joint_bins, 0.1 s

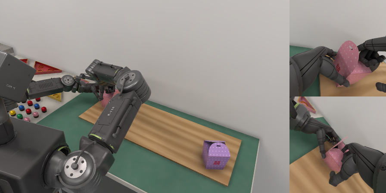R joints 113 13 -115 80 86 -66 71, 604 -18 91, -12 -4 -99, 99 -5 -12, 37, tips 13 5 95, 13 73 96, 5 37 62, -9 33 56, -18 33 50. L joints 73 30 -79 66 133 -31 11, 654 10 62, -20 -88 -42, -97 22 0, 76, tips 12 6 104, 18 -83 105, 4 -82 105, -10 -78 102, -24 -78 90. Torso joints 593. Base. Camera -246 -459 734, 80 22 -56, 30 -95 5

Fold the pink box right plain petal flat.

126 128 127 129 126 129 130 118 128 128 128 128 128 128 128 128 128 128 128 128 128 128 128 128 128 128 128 128 128 128 194 129 129 127 128 128 128 128 128 128 128 128 128 128 128 128 128 128 128 128
